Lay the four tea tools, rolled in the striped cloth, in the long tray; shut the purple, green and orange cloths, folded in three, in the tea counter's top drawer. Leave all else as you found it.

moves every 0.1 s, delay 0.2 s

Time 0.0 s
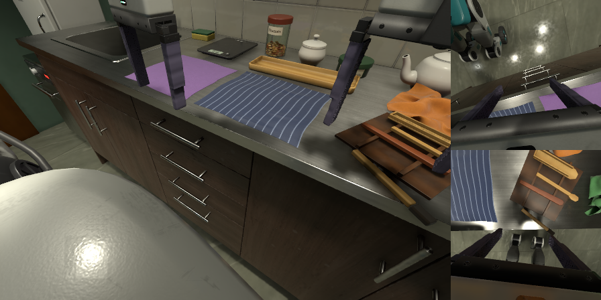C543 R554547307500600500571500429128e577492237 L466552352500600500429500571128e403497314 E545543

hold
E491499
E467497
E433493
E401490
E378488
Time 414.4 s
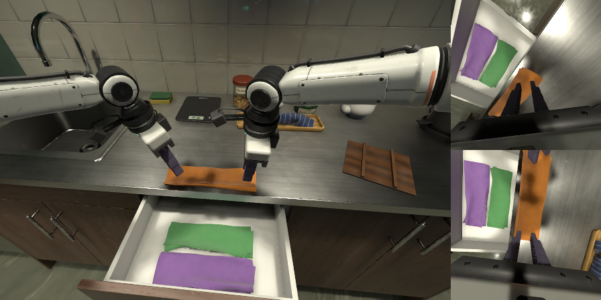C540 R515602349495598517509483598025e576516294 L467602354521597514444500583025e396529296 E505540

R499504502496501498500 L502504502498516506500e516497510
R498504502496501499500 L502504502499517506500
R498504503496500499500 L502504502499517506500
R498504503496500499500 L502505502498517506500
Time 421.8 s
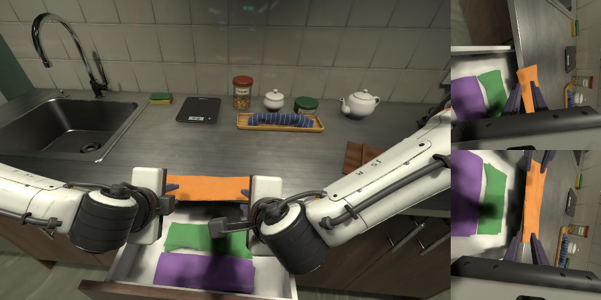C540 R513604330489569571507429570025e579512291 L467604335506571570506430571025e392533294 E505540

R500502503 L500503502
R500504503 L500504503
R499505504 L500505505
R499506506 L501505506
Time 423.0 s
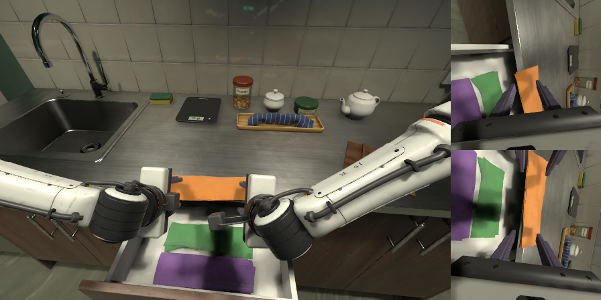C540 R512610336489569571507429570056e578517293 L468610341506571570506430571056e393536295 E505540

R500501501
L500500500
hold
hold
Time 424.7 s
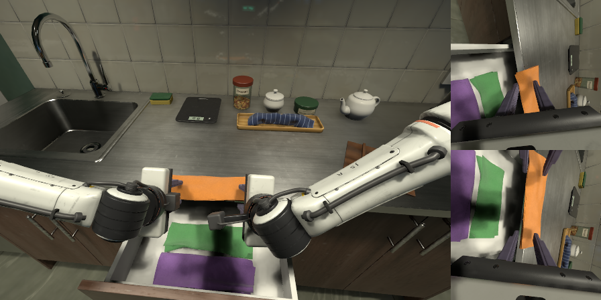C540 R512611337489569571507429570036e578517293 L468611341506571570506430571036e393536295 E505540

hold
R500500500500500500496 L500500500500500500496
hold
R500500500500500500496 L500500500500500500496
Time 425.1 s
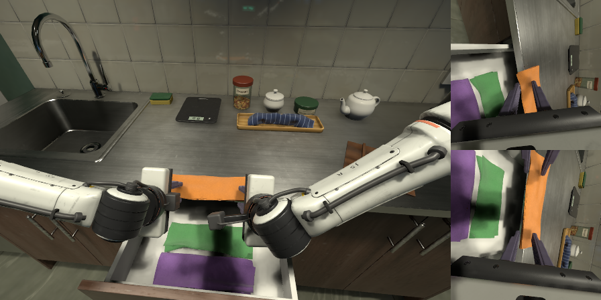C540 R512611337489569571507429570028e578517293 L468611341506571570506430571028e393536295 E505540

hold
R500500500500500500496 L500500500500500500496
hold
R500500500500500500496 L500500500500500500496
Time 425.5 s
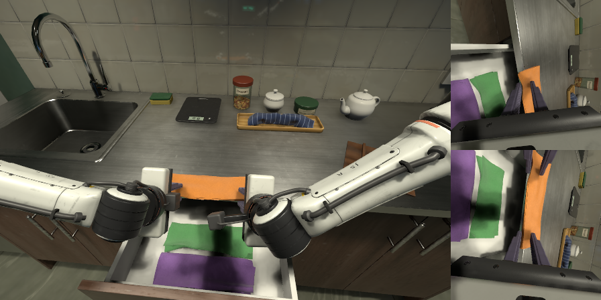C540 R512611337489569571507429570020e578517293 L468611341506571570506430571020e393536295 E505540

hold
R500500500500500500496 L500500500500500500496
hold
R500500500500500500497 L500500500500500500497
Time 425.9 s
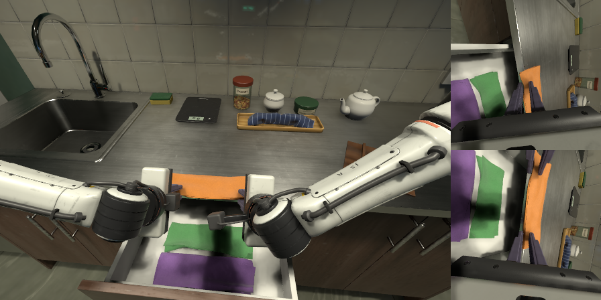C540 R512611337489569571507429570012e578517293 L468611341506571570506430571012e393536295 E505540

hold
R500500500500500500497 L500500501500500500497
hold
L500500501501500500497
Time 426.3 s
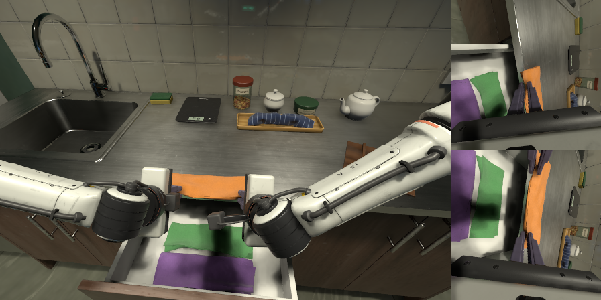C540 R512611337489569571507429570005e578517293 L468611341506571570506430571004e393536295 E505540

hold
R501501501500500500497 L500501501500500500500
L500501501500500500506
hold
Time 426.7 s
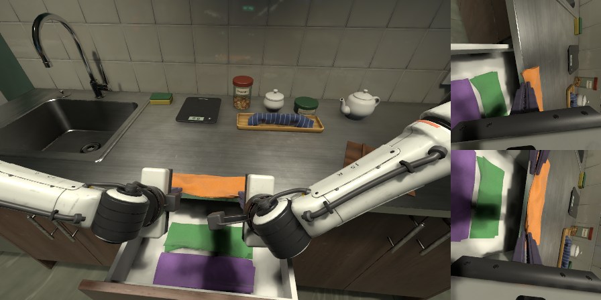C540 R512610337489569571507429570003e578517294 L468611341507571570506429571002e393536295 E505540

hold
hold
R501501502500500499506
hold
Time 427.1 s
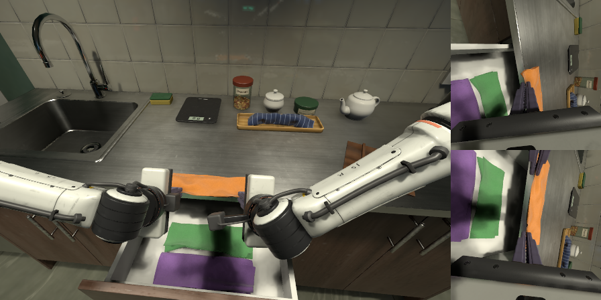C540 R512610337489569571507429570003e578517294 L468611341507571570506429571003e393536295 E505540

hold
L500500501
R501499501499500500500 L500499501
R501497500 L500496500499500500500
R501495500 L500494499
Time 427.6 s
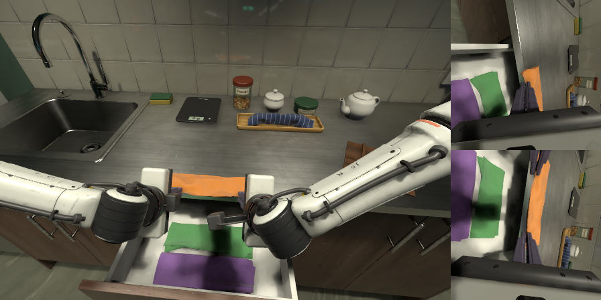C540 R512610337489570571507430571003e578517293 L468611341507571570506429571003e393536295 E505540

R500493499499500500500 L499493498499500500500
R499491498 L499491497
R499491497499500500500 L500491497499500501500
R500491497499500500500e500489496 L500491497498500501500
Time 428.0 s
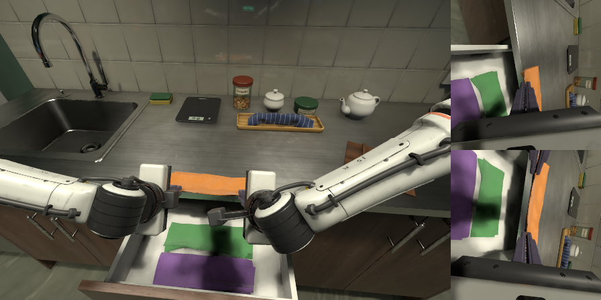C540 R512607336489571570507431572003e579514292 L468607340507572569506430572003e392534294 E505540

R500492498499500500500 L500492498
R500494498 L499494498
R500496499 L499496499
R500498500499500500500 L500497500
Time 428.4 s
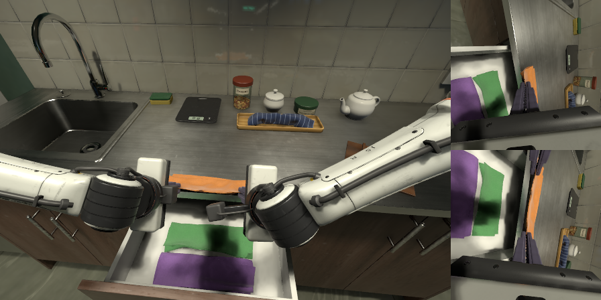C540 R512604335489572569507431572003e580511291 L468604339506573568507432573003e392532293 E505540

R500499500
hold
hold
R500499499 L500499499499500500500
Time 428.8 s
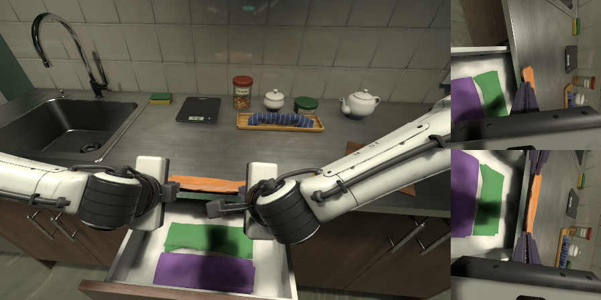C540 R511603335489572568507432573003e580510290 L468603339506573568507432573003e392532293 E505540

R500498498499500500500 L500498498
R500495496498500500500 L499496496498500500500
R500493494497500500500 L499494494497500500500
R500492492496500500500 L499492491496500500500
R499491490495500500500 L499490490495499501500e499487498
